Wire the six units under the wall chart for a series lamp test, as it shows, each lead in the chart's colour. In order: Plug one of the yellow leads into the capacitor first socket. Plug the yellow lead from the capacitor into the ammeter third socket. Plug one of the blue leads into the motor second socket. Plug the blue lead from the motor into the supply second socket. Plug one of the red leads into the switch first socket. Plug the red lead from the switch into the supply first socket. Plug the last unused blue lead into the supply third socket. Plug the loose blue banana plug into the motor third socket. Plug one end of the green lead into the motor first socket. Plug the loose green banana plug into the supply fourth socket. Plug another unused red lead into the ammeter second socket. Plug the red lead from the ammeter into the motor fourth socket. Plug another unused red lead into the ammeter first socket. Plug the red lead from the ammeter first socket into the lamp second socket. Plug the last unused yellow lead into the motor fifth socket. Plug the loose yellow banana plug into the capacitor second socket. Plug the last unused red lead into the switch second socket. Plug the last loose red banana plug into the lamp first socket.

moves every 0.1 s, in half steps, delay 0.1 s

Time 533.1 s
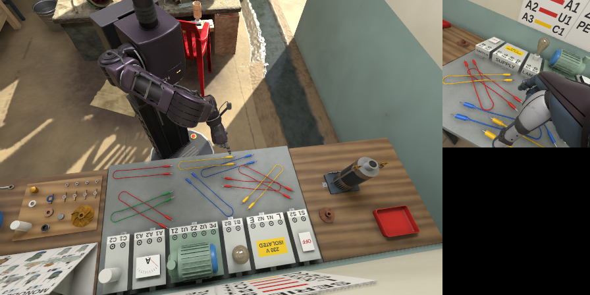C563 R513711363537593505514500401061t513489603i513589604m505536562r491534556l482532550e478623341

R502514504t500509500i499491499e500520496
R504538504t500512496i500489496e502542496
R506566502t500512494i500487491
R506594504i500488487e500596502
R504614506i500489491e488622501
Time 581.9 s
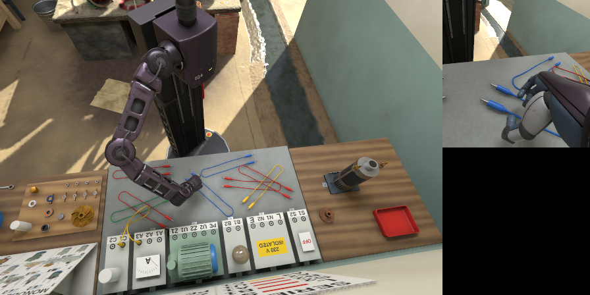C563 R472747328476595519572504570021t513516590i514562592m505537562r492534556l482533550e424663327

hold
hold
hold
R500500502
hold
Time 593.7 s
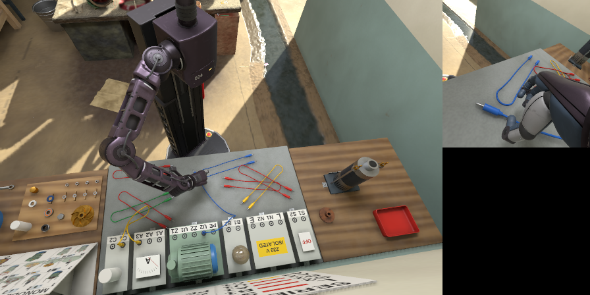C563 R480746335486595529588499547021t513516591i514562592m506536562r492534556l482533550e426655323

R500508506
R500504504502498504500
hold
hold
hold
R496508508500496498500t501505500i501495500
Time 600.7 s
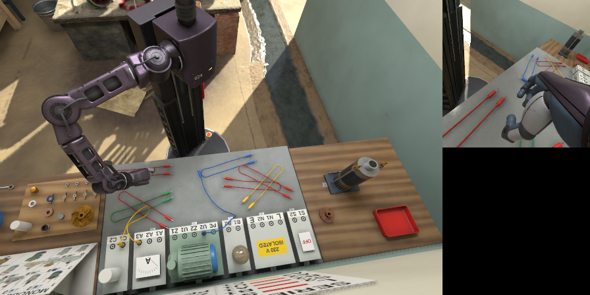C563 R424721328490595530595500532020t514517591i514562592m505536562r492534555l482533550e388632345

B507510500
B515521500
B522531500
B528540500
B533547500
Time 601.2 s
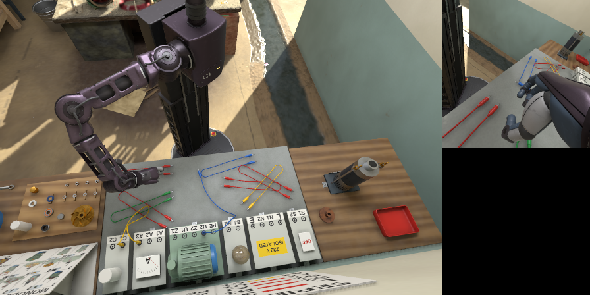C563 R439721330490595530595500532020t514517591i514562592m505536562r492534555l482533550e403632348

B535550500
B536551499
B534548499
B532544500
B527538500
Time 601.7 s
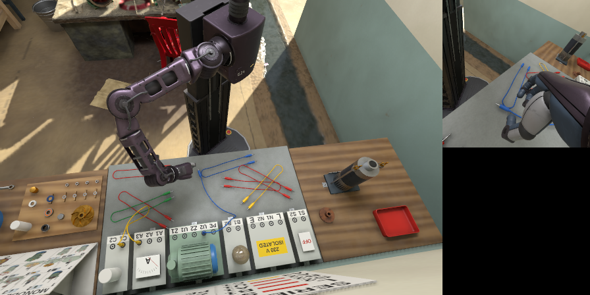C563 R469720335490595530595500532020t514517591i514562592m505536562r492534555l482533550e429632352

B521530500
B513520500
B506508500
hold
hold
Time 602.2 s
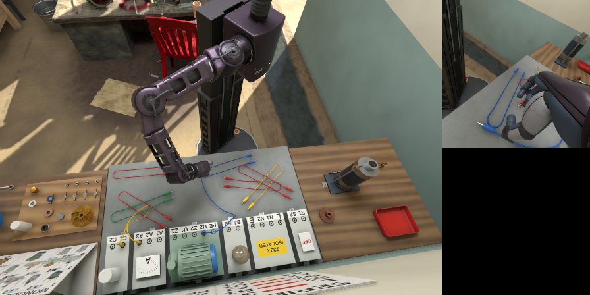C563 R483720337490595530595500532020t514517591i514562592m505536562r492534555l482533550e446632354

hold
hold
hold
hold
hold
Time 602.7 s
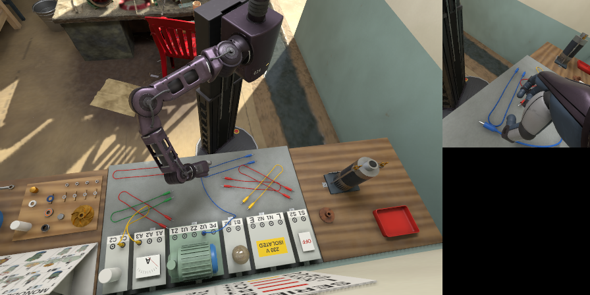C563 R482720337490595530595500532020t514517591i514562592m505536562r492534555l482533550e446632354

R502514500502502500500
R506532500502504502500
R510560500504506502500
R510582500504506502500
R508594498504506502500
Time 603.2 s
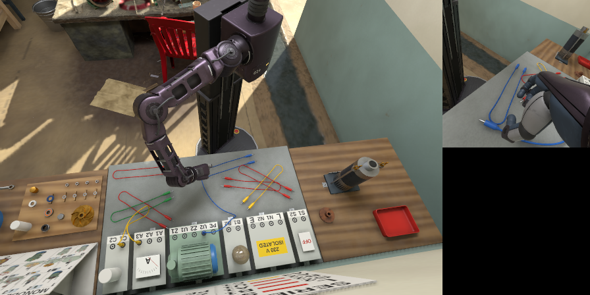C563 R483729337490594533596500529020t514517591i514562592m505536562r492534555l482533550e450635350

R508594498504506502500
R506574500504506502500
R504546502
R502520502
R502506502
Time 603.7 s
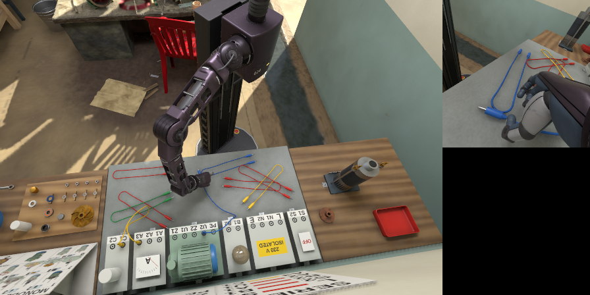C563 R484748337491593537597500525020t514517591i514562592m505536562r492534555l482533550e464649340

hold
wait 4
R500496502
hold
hold
hold
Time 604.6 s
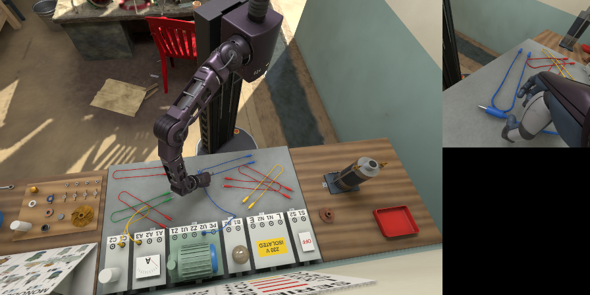C563 R484748337491593536597500525020t514517591i514562592m505536562r492534555l482533550e464649340

R496508510500496500500t500505500i500495500
R493518518500492500500
R491526520498488500500i500494500
R491530520498488500500i501494500
R493528514500492500500i501494500
R498520508500496500500t500498500i501494500
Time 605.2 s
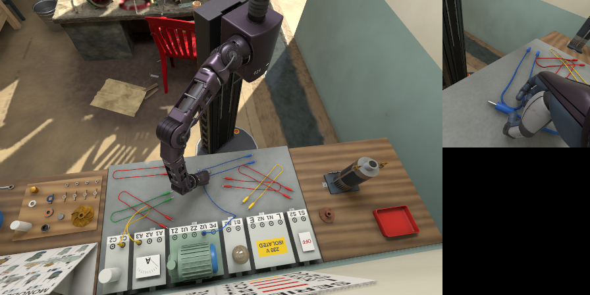C563 R482754341488593535595500533012t514522591i514555592m505536562r492534555l482533550e467654340

R500512504t500496500i501494500
R500506502i500494500
R502504502i500494500
R502502502i500494500
R500502500i501495499
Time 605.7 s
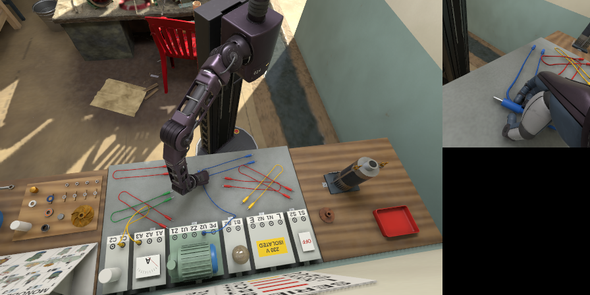C563 R482757341488593535594500533011t514518590i515547592m505536562r492534555l482533550e468656340

R500504500i501495499
Ri501495499
hold
R500502502t499503500i500498499
Rt500513497i502490493m500500498r500500499l500500499
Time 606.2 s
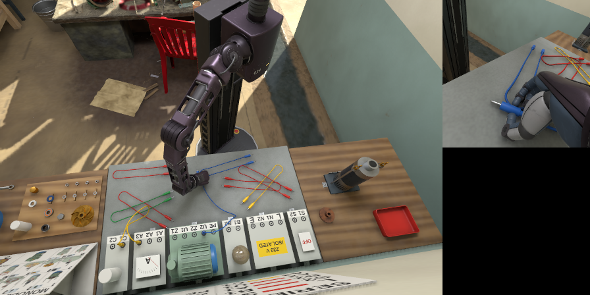C563 R482757341488593535594500533008t514518590i516542592m505536562r492534555l482533550e468656340

Rt502523491i504483484m500500497r500500497l500500498
Rt503528485i506477476l501500498
Rt503526485m500500497l501500498
Ri506476476m500500497r500500498l501501498
Ri507475475r500500498l500500498
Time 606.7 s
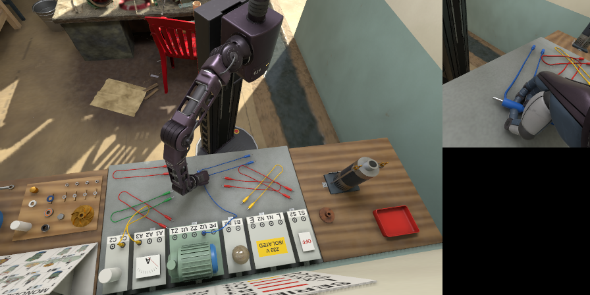C563 R481757341488593535594500533000t515526589i516543591m505536558r492534552l483533547e468656340

Rt504524485m500500497r500500498l500500498
Rr500500498l500500498
R502498502
R504492502m500500498r499500498l500501498
R504478502498498500500
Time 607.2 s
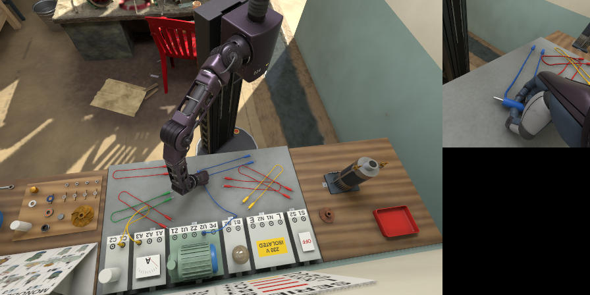C563 R481757341488593535594500533000t515528589i516544592m506536555r492534549l482534545e467655340

R504462500492496498500t503519488i507475478m500501498r500501498
R510446496482492493500t502515492i505478482m500501498r500501498l500501498
R522436491469488487500t501510495i504481486
R541434480457484482500t501509496i504482486m500501499r500501499
R557438467449484480500t501510495i504481485
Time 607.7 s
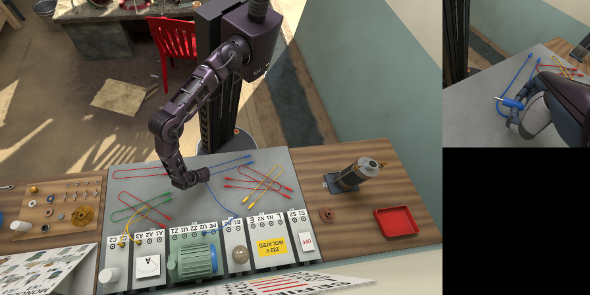C563 R485745339492598518592500540001t515528589i516545594m506538552r492534547l482535542e456641345

R572446455447486478500t502514493i505479482r500502500
R582452448451490478500t502517491i506477479l500500501
R588460442455494480500t502519489i506476477m500500501
R587466440457498482500t503522487i507475474
R589472440461502482500t504524485i508474471
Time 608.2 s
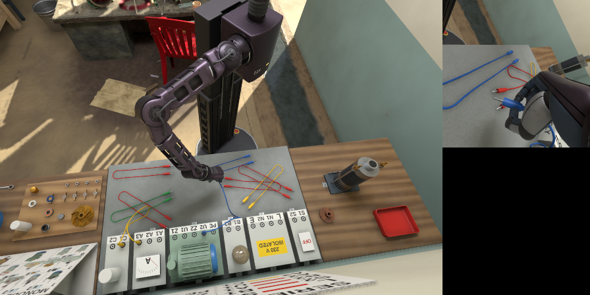C563 R505732325510596474588504548001t515528589i516544593m506538552r492536547l482535543e452636348

R589474440463504484500
R582478444467506485500t504522486
R574482451469506487500t504521486i505482481
R566486457473508489500t504522485i506480478
R545492472482506493500
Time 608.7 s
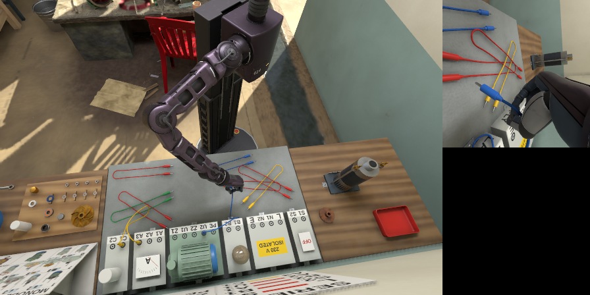C563 R526727309520582447590505543000t515532588i517538590m506538553r492536547l482535543e458640343

hold
Rt504522484
R502496500
R502498500500500500500
hold
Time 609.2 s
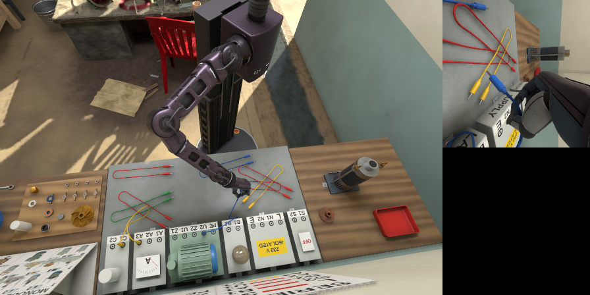C563 R530726307521578442591506541000t515532588i517538590m506538553r492536547l482535543e458642343

hold
hold
hold
R502492502
R502486502t503516490i504487485m500500501r500499501l500500501
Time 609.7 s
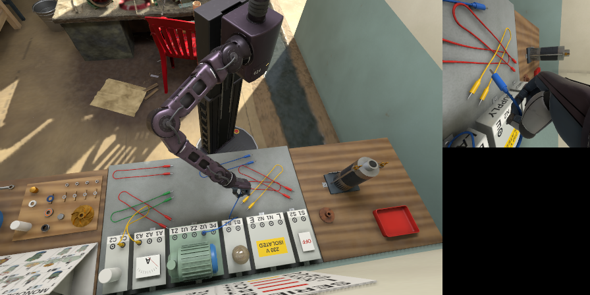C563 R530726306521579442591505541000t515532588i517538590m506538553r492536547l482535543e458642343

R502478500t501501498i500505497m500500504r500497503l501497503
R502474502t499487502i497522501m500497507r500498507l501498506
R502476502t499484504i497523502m500499507r500499505l500499503
R500480502t499485504r500500503l500500502
Rt499492501m500501504r500500502l500500501
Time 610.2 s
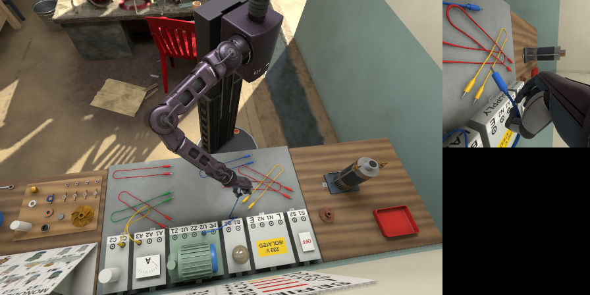C563 R530721307522578442591505541013t514521591i514558591m506536560r492534553l482533547e457638343

R502494500l501499502
Rt500499499e494510502
Rr500500502
Rl500500501
hold
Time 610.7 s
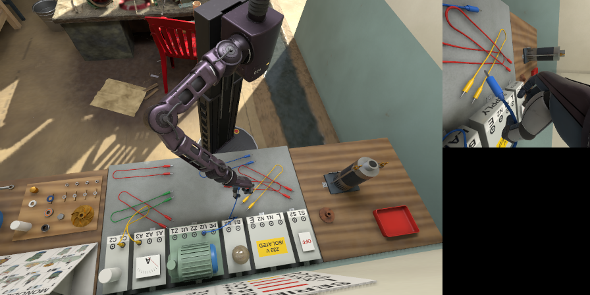C563 R529720306521579442591505541021t514516590i514562592m506537563r492534555l482532549e457638343

hold
hold
hold
R504498502
hold
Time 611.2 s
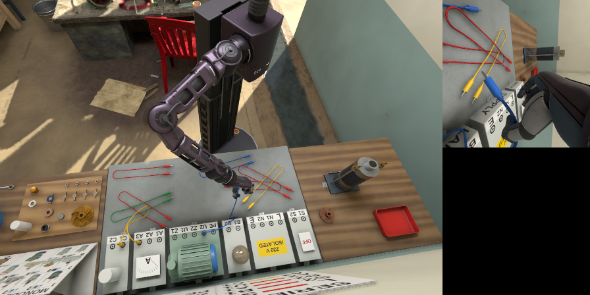C563 R530720306521579442591505541021t514517590i514562592m506537563r492534556l482532550e457638343

hold
R502496502
hold
Rt500499500
hold
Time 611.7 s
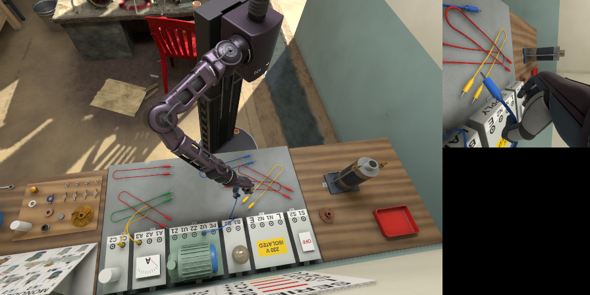C563 R530720306521579442591505541021t514517590i514562592m506537563r492534556l482532550e457638343

hold
hold
hold
hold
hold
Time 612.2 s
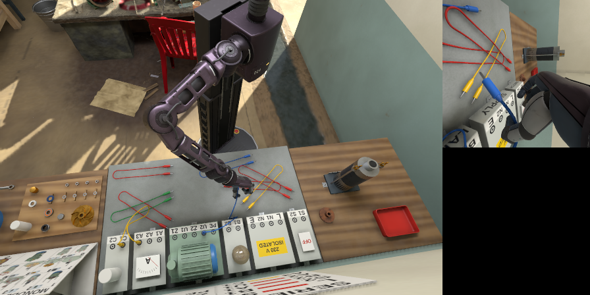C563 R530720306521579442591505541021t514516590i514562592m506537563r492534556l482532550e457638343

hold
R496494508506502498500t500506500i500494500
R485492517514506495500t501512500i502488500
R465490528524510493500i502488500
R449490532532512489500t501508500i501495500
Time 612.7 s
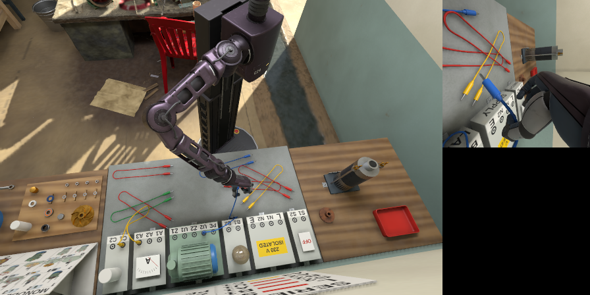C563 R527719308521582447592501538011t514523591i515555592m506537563r492534556l482532550e454636346

R433496535535516484500t500505500i500496500
R423504531537520484500t500504500
R417512528537522486500t499496499i500495498m500500499r500500499
R415516524536522488500t501505495i503486493m500500498r500500498l500501499
R415522522534524489500t500499499i500498499m499500500r499500500l500501500
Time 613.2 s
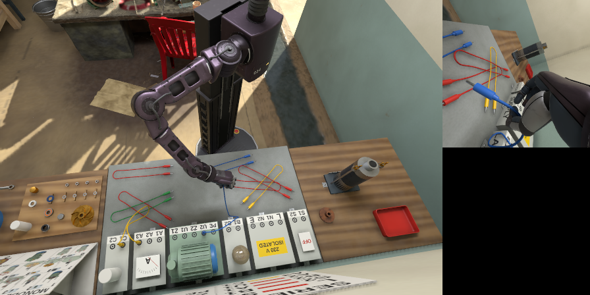C563 R508720317526592471596479519002t514528590i515547591m506537562r492534555l482532550e446633355

R415524520534526489500t502511495i502492496m500500499r500500499l500501499e496494500
R417526520534528491500t500500502i499507503m500500501r500500501l500500501e507494486
R417530518532528491500i499506503e515502479
R417532516532530493500i499506503e519512473
R417532516532534493500e525524471
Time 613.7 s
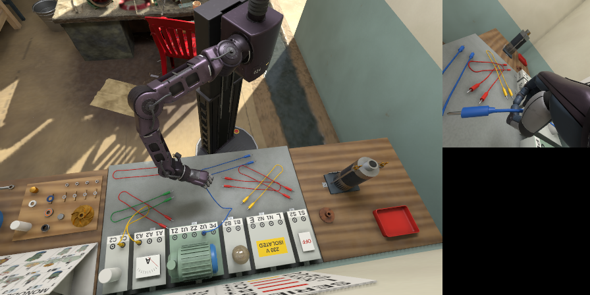C563 R486727323531595492594468488000t515531590i516547591m506537562r492534555l482533550e448633353

R419536518532538493500
R421538516530540495500
R421540516532544497500e525560485
R423542515532548497500e510568504
R429548519532554499500e501566518
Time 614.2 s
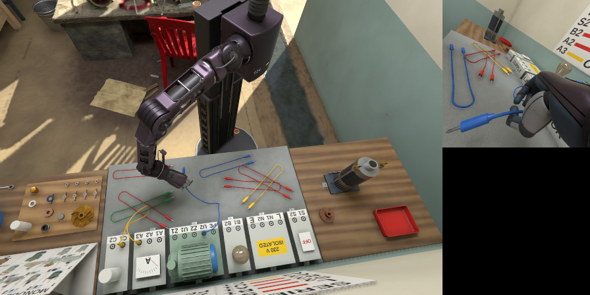C563 R466736326536593506583471452000t515530590i516548592m506537562r492534555l482533550e453643348

R435550519530560501500e497558524
R449550516528564503500e497542522
R463548516526566507500
R480544511520564509500t499501500
R494538508514558509500
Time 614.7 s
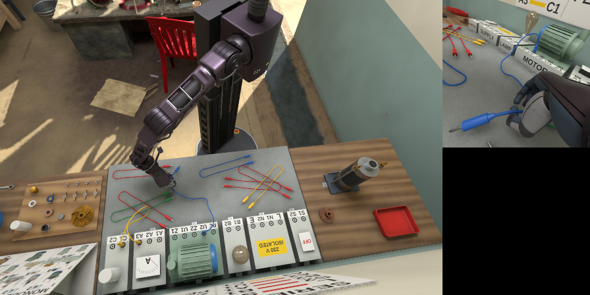C563 R450750331540591510541492409000t515530590i516548592m506537562r492534555l482533550e453655352

R502528508510542508500m499499500
R506516506508526508500t500501500
R506506504504514504500
hold
R502500500
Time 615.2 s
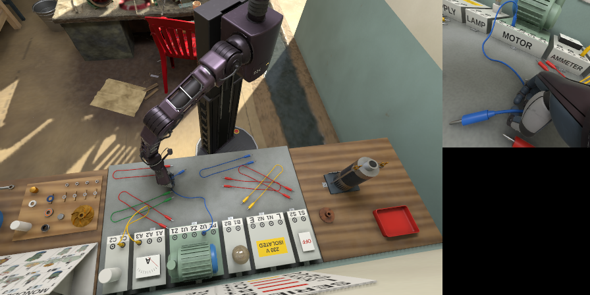C563 R450755332537593505514500401000t514531591i516548592m505536563r492534555l482533550e453654352

hold
Rt501500500
hold
Rt500487500i498512500m501500500
R504500500500498502500t499474501i497524502
